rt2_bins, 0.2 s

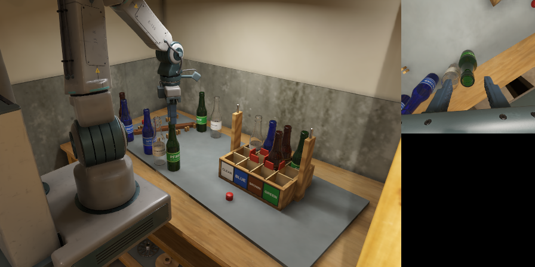R 393 102 1078, 0 1 -100, -56 -83 0, 52. Base. Camera -243 -594 1477, 67 59 -44, 66 -75 0

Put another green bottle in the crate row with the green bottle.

0 128 128 109 128 128 128 135 128 128 128
